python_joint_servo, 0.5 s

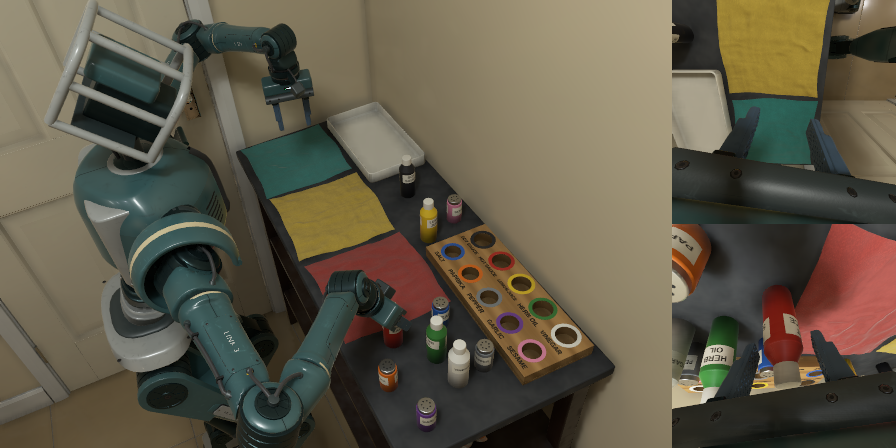R joints 51 85 -68 134 -120 55 -147, 390 -284 885, 45 19 -87, -39 92 0, 60. L joints 105 55 -85 116 -74 101 -39, 388 218 1057, 1 -1 -100, -98 22 -1, 54. Torso joints 370. Base. Camera 89 -1001 1897, 21 69 -69, 92 -38 -11
right.servo_j([0.885, 1.482, -1.180, 2.339, -2.091, 0.952, -2.565])
right.gripper.move(0.060)
left.servo_j([1.839, 0.960, -1.480, 2.027, -1.297, 1.768, -0.686])
left.gripper.move(0.054)
torso.move(0.370)
base.move(0.000, 0.000, 0.000)

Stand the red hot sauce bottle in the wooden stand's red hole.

right.servo_j([0.838, 1.462, -1.212, 2.313, -2.168, 0.906, -2.541])
left.servo_j([1.847, 1.048, -1.478, 2.075, -1.290, 1.781, -0.547])
left.gripper.move(0.050)
